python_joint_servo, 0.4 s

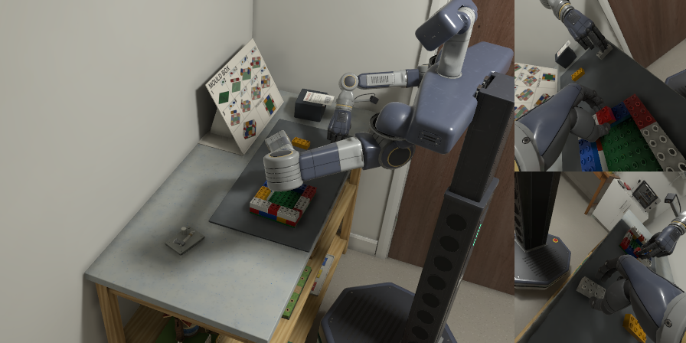R joints 61 64 -97 93 101 -76 -80, 380 -165 50, 0 0 -100, -34 94 0, 38, tips 15 20 125, 24 74 126, 6 74 125, -10 40 66, -21 39 59. L joints 49 85 -115 98 109 -36 -47, 424 102 58, 0 0 -100, -16 99 0, 26, tips 15 -25 125, 24 -67 125, 6 -67 125, -10 -43 56, -22 -42 51. Torso joints 602. Base. Camera -300 1441 1269, 43 -66 -62, -83 -56 3
right.servo_j([1.060, 1.126, -1.699, 1.631, 1.754, -1.327, -1.403])
right.gripper.move(0.038)
right.move_thumb(0.015, 0.020, 0.125)
right.move_index(0.024, 0.074, 0.126)
right.move_middle(0.006, 0.074, 0.125)
right.move_ring(-0.010, 0.040, 0.066)
right.move_little(-0.021, 0.039, 0.059)
left.servo_j([0.849, 1.475, -1.999, 1.708, 1.900, -0.634, -0.819])
left.gripper.move(0.026)
left.move_thumb(0.015, -0.025, 0.125)
left.move_index(0.024, -0.067, 0.125)
left.move_middle(0.006, -0.067, 0.125)
left.move_ring(-0.010, -0.043, 0.056)
left.move_little(-0.022, -0.042, 0.051)
torso.move(0.602)
base.move(0.000, 0.000, 0.000)

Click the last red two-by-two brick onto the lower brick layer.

right.servo_j([1.059, 1.126, -1.698, 1.629, 1.755, -1.328, -1.405])
right.move_index(0.024, 0.073, 0.125)
right.move_ring(-0.010, 0.040, 0.065)
left.servo_j([0.844, 1.466, -2.004, 1.702, 1.894, -0.629, -0.818])
left.gripper.move(0.011)
left.move_thumb(0.019, -0.057, 0.113)
left.move_index(0.022, -0.053, 0.121)
left.move_middle(0.006, -0.052, 0.119)
left.move_ring(-0.011, -0.043, 0.056)
left.move_little(-0.021, -0.041, 0.051)
